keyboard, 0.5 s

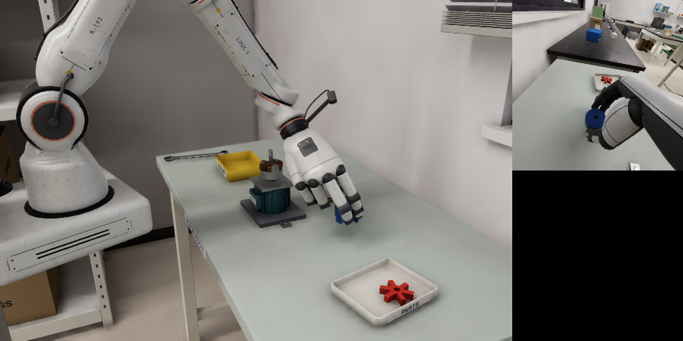R 183 452 896, 41 91 4, 14 -2 -99, 46, tips 21 32 176, 34 98 178, 8 99 178, -14 60 80, -31 60 72. Camera 1314, -1 37 93, 100 4 0

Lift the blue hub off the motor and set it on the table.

> f30 s1 e1 x15 thumb 0 -4 1 index 0 2 1 middle 0 2 0
